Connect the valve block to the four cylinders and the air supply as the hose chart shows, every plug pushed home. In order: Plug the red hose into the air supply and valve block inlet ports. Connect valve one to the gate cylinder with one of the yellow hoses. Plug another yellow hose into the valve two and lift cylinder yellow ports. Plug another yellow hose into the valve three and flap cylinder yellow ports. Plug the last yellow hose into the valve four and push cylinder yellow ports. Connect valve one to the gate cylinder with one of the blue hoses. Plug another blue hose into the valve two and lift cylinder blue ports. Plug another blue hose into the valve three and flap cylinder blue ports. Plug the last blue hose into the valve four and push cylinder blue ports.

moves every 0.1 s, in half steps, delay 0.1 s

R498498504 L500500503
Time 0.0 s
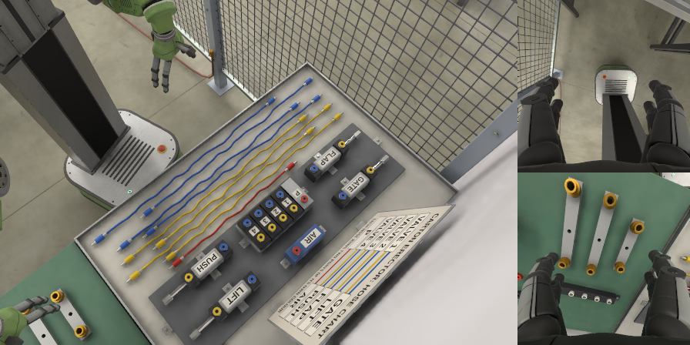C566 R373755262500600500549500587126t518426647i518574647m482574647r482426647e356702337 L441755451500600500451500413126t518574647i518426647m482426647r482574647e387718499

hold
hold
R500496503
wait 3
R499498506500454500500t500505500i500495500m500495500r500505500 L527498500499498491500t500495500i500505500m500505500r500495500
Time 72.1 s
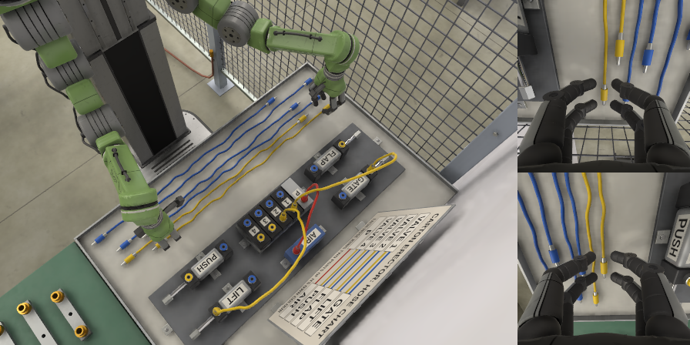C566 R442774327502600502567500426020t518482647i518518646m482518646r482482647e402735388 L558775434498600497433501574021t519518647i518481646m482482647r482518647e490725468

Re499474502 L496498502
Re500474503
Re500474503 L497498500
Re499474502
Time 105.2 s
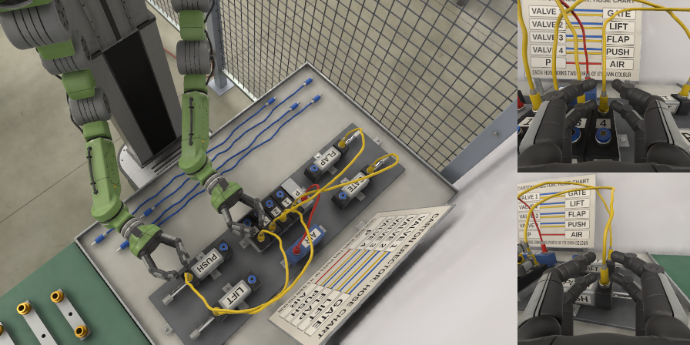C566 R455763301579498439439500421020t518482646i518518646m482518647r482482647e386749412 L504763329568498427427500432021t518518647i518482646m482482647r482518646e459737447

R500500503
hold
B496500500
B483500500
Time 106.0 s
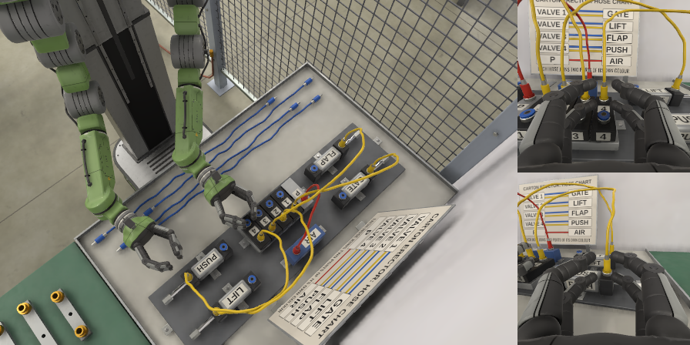C566 R446763311579498439439500421020t518482646i518518646m482518647r482482647e376749424 L494763339568498427427500432021t518518647i518482646m482482647r482518646e448737459

hold
hold
hold
hold
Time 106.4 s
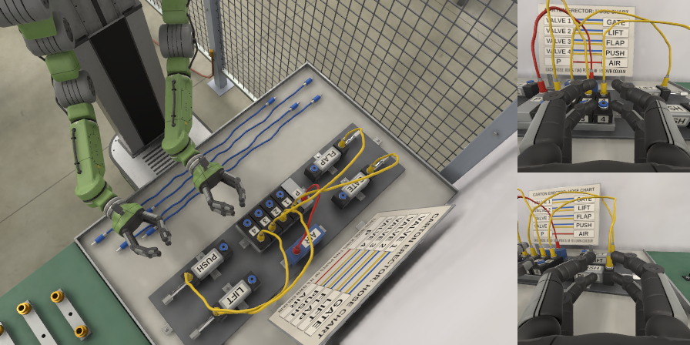C566 R444764314579498439439500421020t518482646i518518646m482518647r482482647e375749424 L492764341568498427427500432021t518518647i518482646m482482647r482518646e447737459

hold
hold
hold
hold
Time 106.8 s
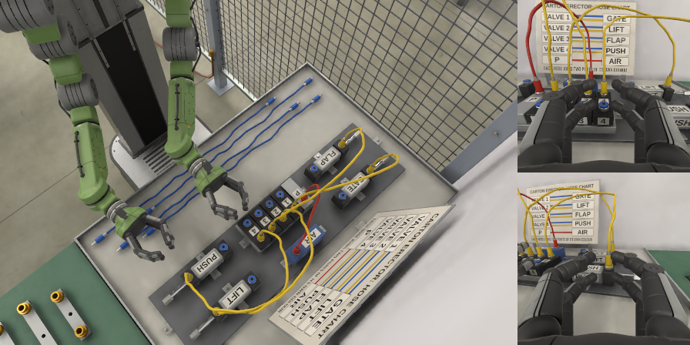C566 R444763314579498439439500421020t518482646i518518646m482518647r482482647e374749425 L492763342568498427427500432021t518518647i518482646m482482647r482518646e447737460

hold
hold
R496492505 L498492506497516498500
R490482510500498500500 L495482514495532496500
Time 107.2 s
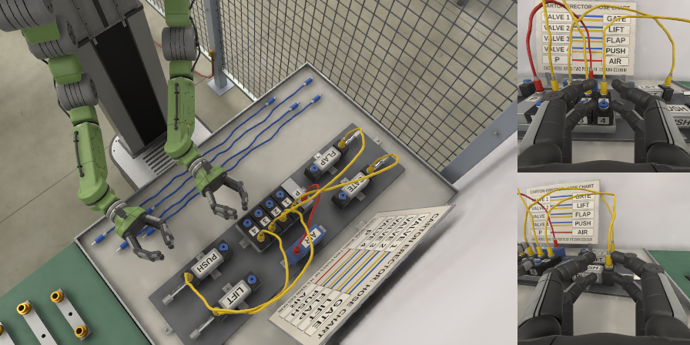C566 R444764313579498439439500421020t518482646i518518646m482518647r482482647e374749425 L492764341567498426426500433021t518518647i518482646m482482647r482518646e448738462

R491482513496496502500 L497482518496536492500
R494484508494494505500 L498484513498536489500
R498490503494494508500 L500492507502536484500
R499492502492494511500 L500492503505532479500
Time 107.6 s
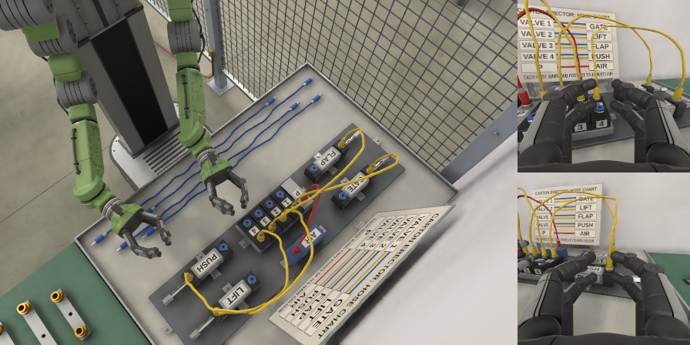C566 R442760315581499442442497419020t518482646i518518646m482518646r482482647e374748425 L491760343545493411411504455021t518518647i518482646m482482647r482518646e451743472

R499494502491492518500 L502494504512524477500
R499492502492492524500 L501492506517518477500
R498490503494492528500 L503492510524510478500
R499490504495492531500 L509492512528502479500
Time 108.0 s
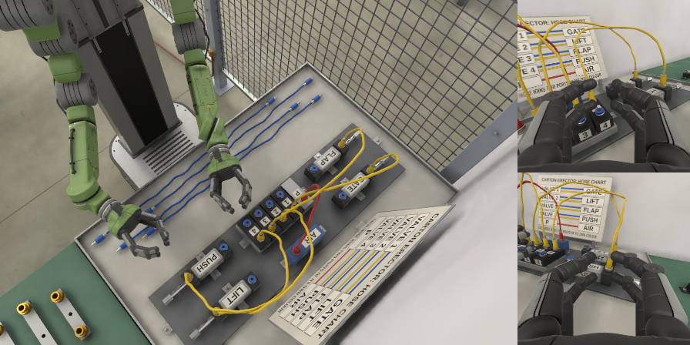C566 R443760315584508446448484416020t518482646i518518646m482518646r482482647e374747424 L491760343529497404407523471021t518518647i518482646m482482647r482518646e452747477

R500490503496492532500e502496494 L509492512531502481500e501486508
R502494501498492533500e502502491 L511492513533506482500e502482504
R503494500499490532500 L513492512533508482500
R503494502499490532500 L517494517532510484500
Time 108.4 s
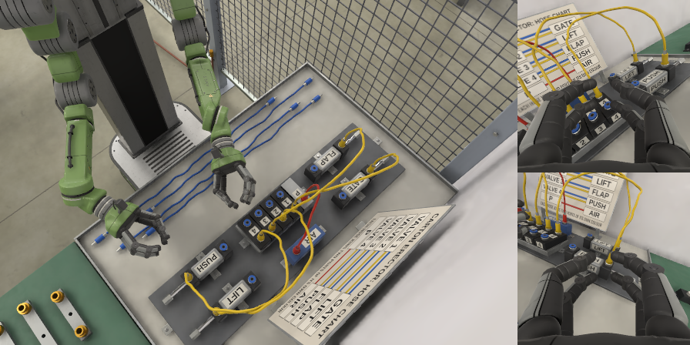C566 R443759316583526451458470414020t518482646i518518646m482518646r482482647e375746421 L493759346527516405411543482021t518518647i518482646m482482647r482518646e452745478

R503492502499490532500 L527494525532508484500
R504494505499492532500 L532496531533508482500
R505498506499492532500 L539498538535508483500
R507500508498490533500 L547500544533506485500
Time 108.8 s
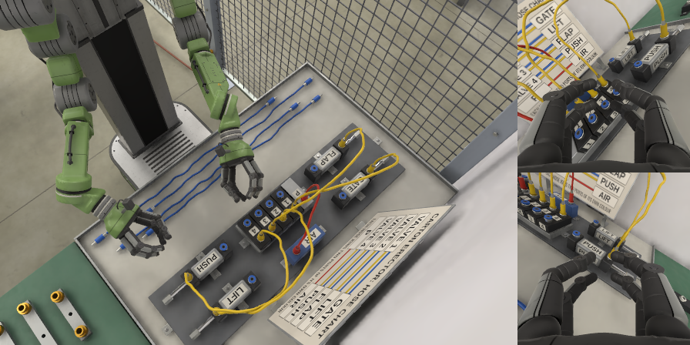C566 R443759316578545456472462412020t518482646i518518646m482518646r482482647e376744417 L499759351524535410417556499021t518518647i518482646m482482647r482518646e454743479

R507502508498490533500 L552502548533504485500
R507506508501488533500 L555506553536502484500
R505510506501488533500 L557510557538500486500
R505510506501486533500 L561512559538500488500
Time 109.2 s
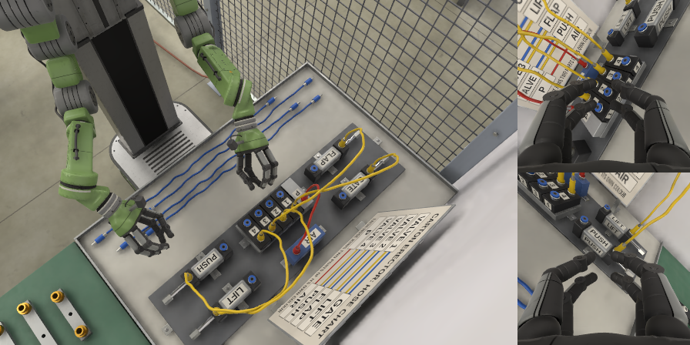C566 R445760317568562462490456411020t518482646i518518646m482518646r482482647e379742411 L511760362527554420424563517021t518518647i518482646m482482647r482518646e456740478

R506512509502486534500 L562514561537500490500
R506512509502484534500 L562514561538502493500
R504514508504484532500 L564514562539504494500
R502512507505484534500 L563514566538504496500
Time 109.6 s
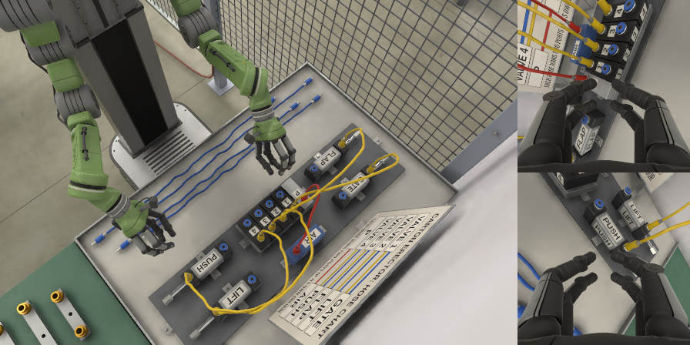C566 R445764319554578469510457410020t518482646i518518646m482518646r482482647e383738405 L524764375530572437429561536021t518518647i518482646m482482647r482518646e462737475

R499512512505482534500 L559512575537504497500
R495510516505482531500 L554510585536502502500
R489508522506482529500 L547508592534502505500
R485508527507482528500 L541510597531502505500
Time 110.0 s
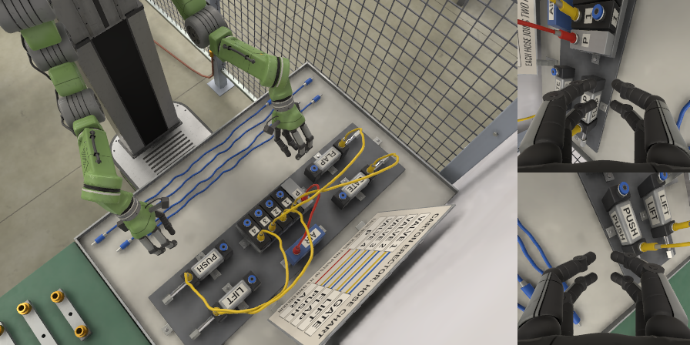C566 R445767321538590478531465412020t518482646i518518646m482518646r482482647e388735400 L536767392528586457431549553021t518518647i518482646m482482647r482518646e467733474

R483510527508482526500 L537510599530502507500
R483510527511482525500 L533510601529502511500
R481510529511482525500 L530512601529504514500
R480510527511480525500 L528512600528506516500
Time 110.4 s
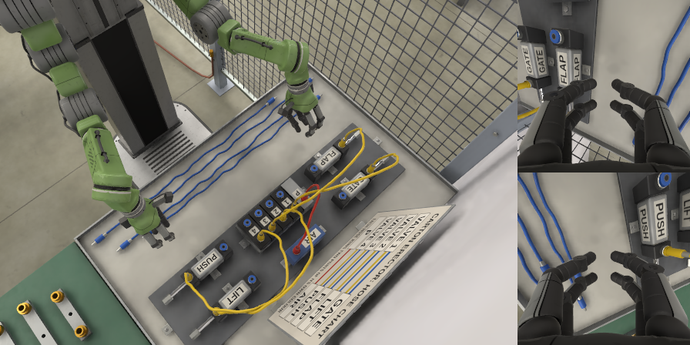C566 R440770327522597488549479415020t518482646i518518646m482518646r482482647e391732398 L544770414522594475430533564021t518518647i518482646m482482647r482518646e472730476

R481512526513478527500 L527512592526508519500
R482512524512478524500 L523514584525510523500
R482516524510482517500 L519514579521508523500
R482516521507486510500 L517516572515502521500
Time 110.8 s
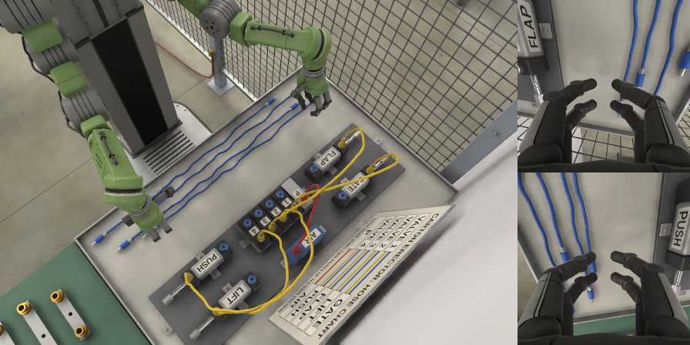C566 R436773333506600499564495423020t518482646i518518646m482518646r482482647e393729397 L549773434506600492432510573021t518518647i518482646m482482647r482518646e480725477

R487512515505492506500 L508510546511498513500
L501502518
hold
L497500500500500500500
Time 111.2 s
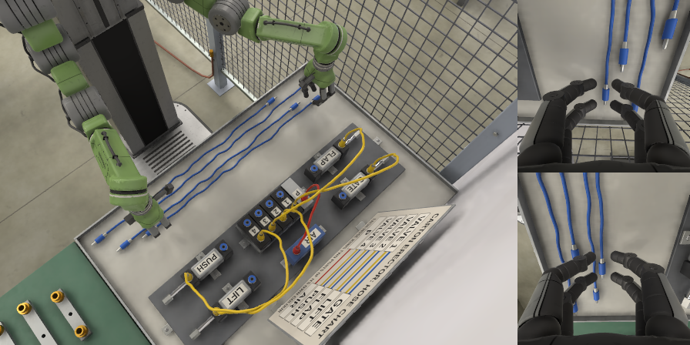C566 R434775335501600502568500426020t518482646i518518646m482518646r482482647e393729398 L551775442498600498431500573021t518518647i518482646m482482647r482518646e483724477

hold
hold
hold
R497498500 L497498500
L497498498
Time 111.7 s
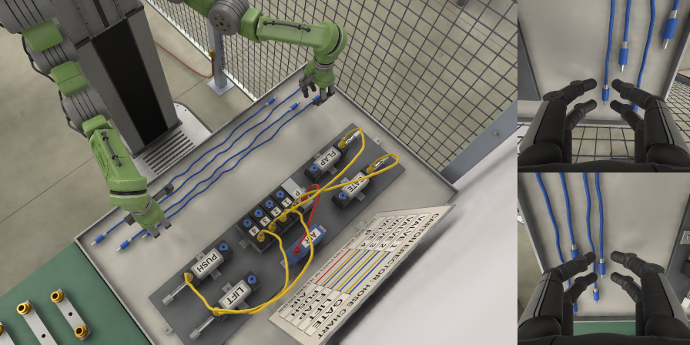C566 R434775335501600502568500426020t518482646i518518646m482518646r482482647e393729398 L551775442498600498431500573021t518518647i518482646m482482647r482518646e483724477

hold
hold
hold
R495516504501502498500t500501499i500498499m500498499r500503499 L494514505t500499500i500501500m500502500r500499500
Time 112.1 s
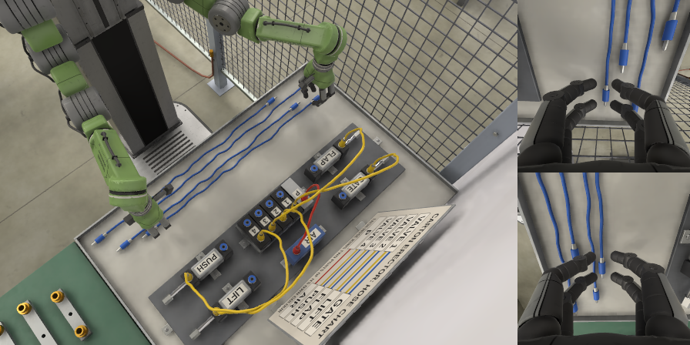C566 R434775335501600502568500426020t518482646i518518646m482518646r482482647e393729398 L551775442498600498431500573021t518518647i518482646m482482647r482518646e483724477

R492532507500504497500t500508497i500489496m500489496r500512496 L491528508t500494498i500509497m500509497r500491497
R494538505t500502500i500496499m500496499r500504499 L494532505500502500500t500498500i500502500m500502500r500498500
R496532502t500508498i500488496m500488496r500512496 L496530502t500495499i500507498m500507498r500493498
R497522500t500497502i500505502m500505502r500495502 L497524500t500501501i500497501m500497501r500503501
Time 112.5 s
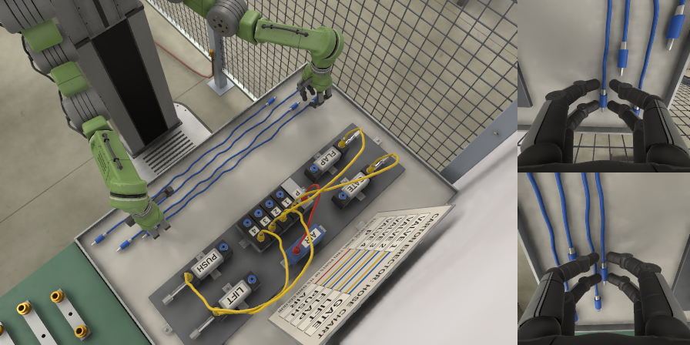C566 R433782336503600502566500425008t518487645i518511644m482511644r482489644e391733399 L550782443498600498432500573012t518515646i518486645m482487646r482514645e482727478

R500512500 L499518502i500497501m500497501r500503501
R504506498500496500500i500508503 L499512502
R506502495500492500500 L497510500e501512498
R507498490500492500500m500501501e508482489 L497510500t500501500e501512498
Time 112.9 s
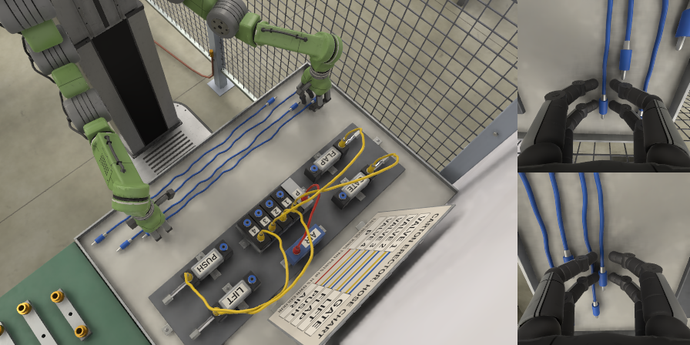C566 R434784335502600502568500427016t518484647i518516646m482516646r482484646e392734398 L550785443498600498432500573015t518515646i518484646m482484646r482516646e482728478

R509500492500494500500 L499510502
R508498493
R504502498500498500500
R499502502 Lr500500501
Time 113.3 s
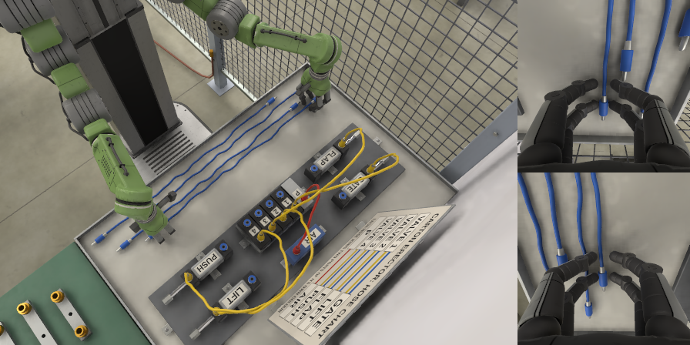C566 R436784333502600502571500429017t518484647i518516646m482516647r482484646e393731397 L550786443499600498432500573016t518516646i518484646m482484646r482516646e482729478

R495508506
R494512505
R499510502 Lm500498501
R499510502
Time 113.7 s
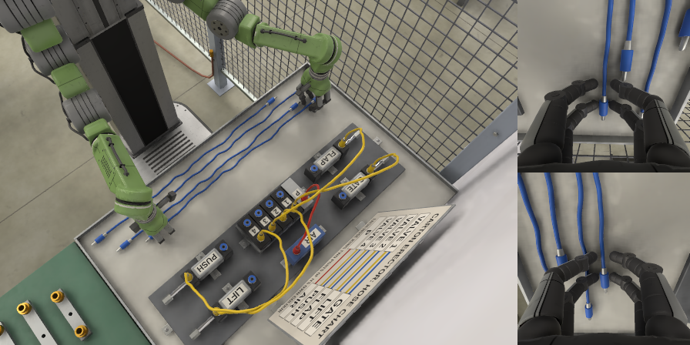C566 R435786334502600502571500429017t518484647i518516646m482516646r482484646e393731397 L550786443499600498432500573016t518516646i518484646m482484646r482516646e482729478

hold
Lr500501501
hold
Rt500503500i500498500m500498501r500502501 Lt500498500i500502500m500501501r500498501
Rt500505500i500496501m500496501r500504501 Lt500495500i500504500m500504500r500496500
Rt500505500i500495500m500496500
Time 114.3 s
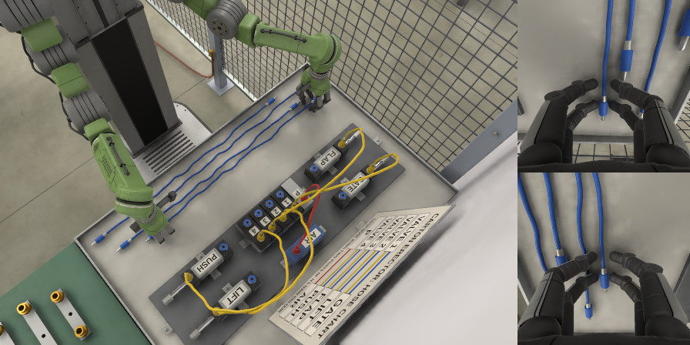C566 R435786334502600501571500429014t518485647i518516646m482515646r482484646e393731397 L550786443499600498432500573015t518515646i518485646m482484646r482516646e482729477

Rt500505500i500495500m500495500r500505500 Lt500495500i500504500m500505500r500495500
Rt500505500i500494500m500499500r500501500 Lt500495500i500504500m500499500r500501500
Rt500505500i500495500 Li500504500m500499500r500501500
Rt500506500i500494500 Lt500495500i500504500
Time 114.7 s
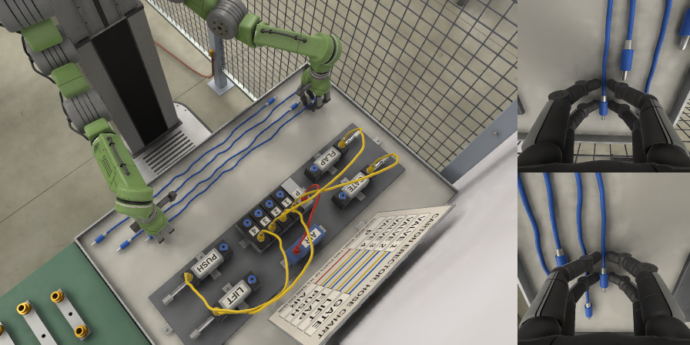C566 R435786334502600501571500429004t518491647i518510647m482514647r482486647e393731397 L550786443499600498432500573004t518509647i518489646m482486646r482514646e482729477

Rt500507499i500493499 Lt500495500i500505500
Rt500508499i500492499 Lt500494500i500506500
Rt500506497i500493497m500495498r500505498 Lt500493499
Rt500511495i500486494m500488496r500512496 Lt500495497i500506497m500504499r500497499
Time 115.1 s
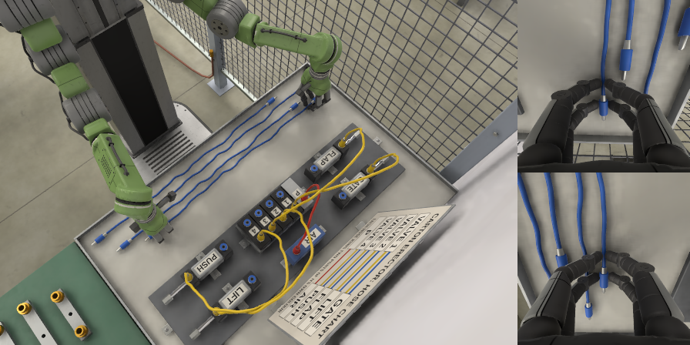C566 R435785334503600502571500429002t518492649i518510649m482514647r482486647e393731397 L550785443498600498432500573002t518508648i518490648m482485646r482515646e482729477

Rt500515493i500479490m500482493r500518493 Lt500490495i500513494m500511497r500489497
Rt500516492i500478489m500481492r500518492 Lt500485493i500519491m500517494r500484494
Lt500484493i500520490m500517493r500483493
hold
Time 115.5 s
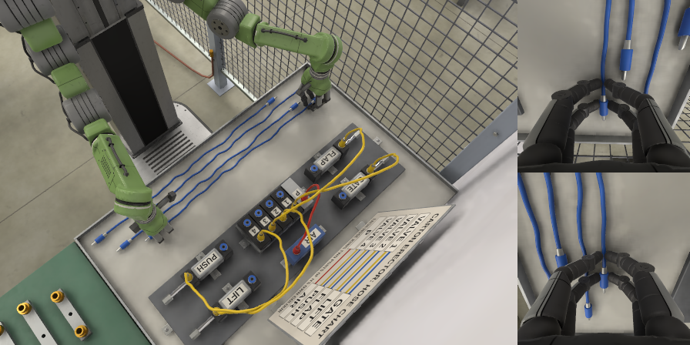C566 R435786333503600502571500429001t518492648i518509648m482512647r482488646e393731397 L550786443498600498432500573001t518507648i518490647m482488646r482512646e482729478

hold
Li500520491
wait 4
R503474500497506498500 L502474494497494498500
R508442496495514494500 L505440489491488496500
R513430492491524488500 L509430487485482494500
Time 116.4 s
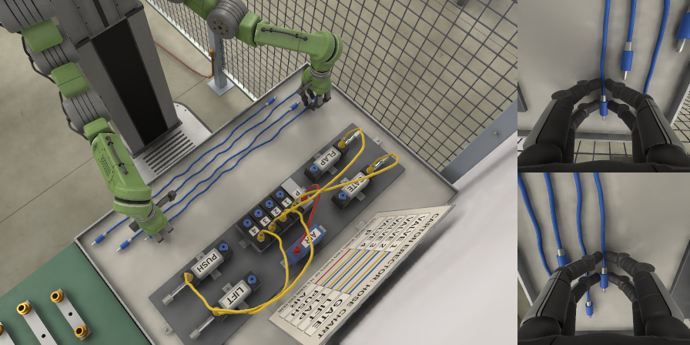C566 R436780333505600500567497426001t518492648i518509648m482512647r482488646e393730398 L551780441500600495429503570001t518507648i518490647m482488646r482512646e482727478

R510444493491530486500 L508442489481476496500
R510450493489530482500 L508450489478476496500
R514454491490530480500 L512454487476476495500
R515458489488530479500 L515458483474478495500
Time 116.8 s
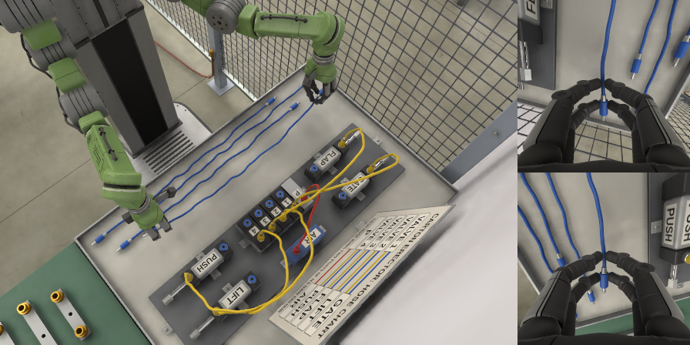C566 R440769331516598490548483414001t518492648i518509648m482512647r482488646e391728400 L553769438505598480418516555001t518507648i518490647m482488646r482512646e481725480

R515460486489528477500 L513460482472480497500
R517464487489526475500 L513464482471480499500
R515464489489526472500i500479490 L513464482470480498500
R516468492490524473500r500517493 L511468485470482498500
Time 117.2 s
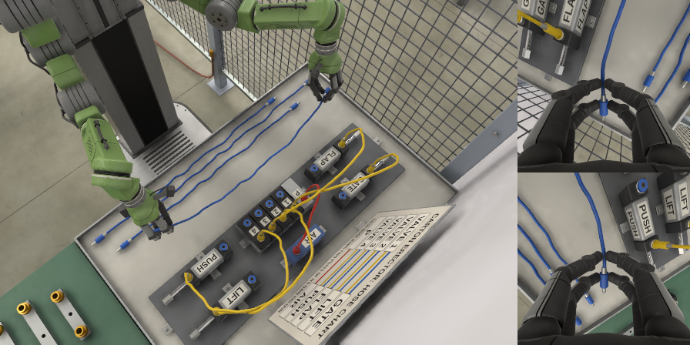C566 R444761327530592477525469408001t518492648i518509648m482512647r482488646e388730404 L557761433512591461411527537001t518507648i518490647m482488646r482512646e480725483

R516470492491522471500 L509470484468482499500
R518476493491522468500 L510476483467482501500
R518480493491522468500 L510478483467484501500
R518482493491520468500 L509482484467486501500
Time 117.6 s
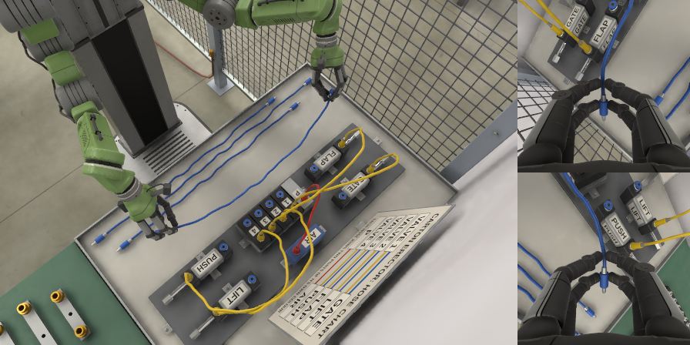C566 R448755325545582465501460408001t518492648i518509648m482512647r482488646e385733409 L560755429518580443408534518001t518507648i518490648m482488646r482512646e478727486

R516484495494518468500 L506484485467486501500
R515486496495518466500 L506484485466486502500
R515484496495518466500 L507484488466488502500
R515486496496516465500 L507486488466488505500
